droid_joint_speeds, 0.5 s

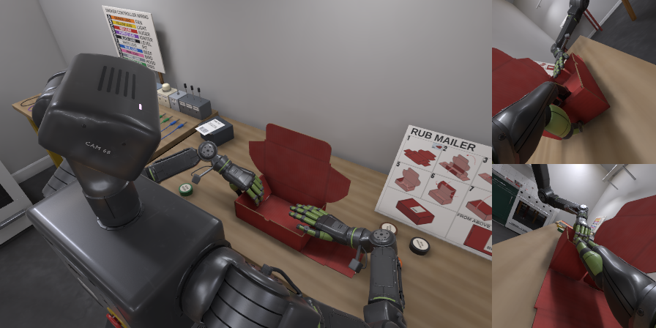R joints 31 36 -39 71 119 -71 -85, 451 -132 8, -7 55 -83, 10 83 55, 29, tips 52 104 75, 27 144 97, 4 154 102, -18 145 97, -40 121 87. L joints 30 35 -36 92 88 -65 -69, 464 106 34, 17 -27 -95, 1 96 -27, 40, tips 15 -23 124, 21 -80 125, 4 -78 126, -13 -73 121, -27 -69 109. Torso joints 426. Base. Camera -102 -349 797, 60 49 -64, 59 -80 -6

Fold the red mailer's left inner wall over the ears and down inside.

[0.00, 0.00, 0.00, 0.00, 0.00, 0.00, 0.00, 0.66, -0.005, 0.003, -0.001, 0.000, 0.000, 0.000, 0.000, 0.000, 0.000, 0.000, 0.000, 0.000, 0.002, -0.003, 0.003, 0.23, -0.04, -0.29, 0.11, -0.53, -0.20, 0.43, 0.65, 0.000, -0.012, 0.000, 0.000, 0.000, 0.000, 0.000, 0.000, 0.000, 0.000, 0.000, 0.000, 0.000, -0.004, 0.000, 0.000, 0.000, 0.000, 0.000]
